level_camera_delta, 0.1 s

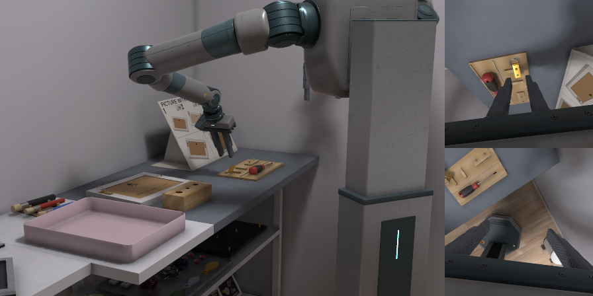R 379 284 2237, 0 100 0, 91 0 40, 128. L 15 490 2170, 25 87 42, -87 1 49, 31. Base. Camera 580, 0 21 98, 100 0 0

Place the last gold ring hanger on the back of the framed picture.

R500500500500500500500 L515515512503492499500 B500500500
